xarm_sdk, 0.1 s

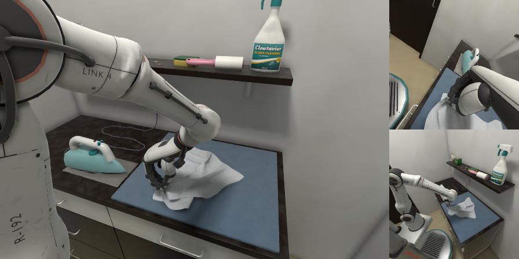R 351 -262 74, 0 -1 -100, 74 67 -1, 0, tips 23 63 174, 33 79 178, 8 74 175, -15 61 79, -32 59 73. Camera -129 -153 578, 77 -37 -51, -43 -90 0
arm.set_servo_cartesian([350.9, -261.5, 73.7, -179.4, 0.4, 132.4])
arm.set_gripper_position(0)
arm.move_thumb(22.8, 62.8, 174.3)
arm.move_index(32.8, 78.9, 177.6)
arm.move_middle(8.1, 74.2, 175.1)
arm.move_ring(-14.6, 61.2, 79.4)
arm.move_little(-31.5, 59.0, 72.5)

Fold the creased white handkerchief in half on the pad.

arm.set_servo_cartesian([355.4, -255.7, 69.2, -180.0, 0.7, 132.3])
arm.move_thumb(25.9, 91.8, 160.3)
arm.move_index(29.4, 61.7, 170.5)
arm.move_middle(7.5, 63.4, 169.1)
arm.move_ring(-14.9, 61.7, 79.0)
arm.move_little(-30.8, 58.6, 73.5)
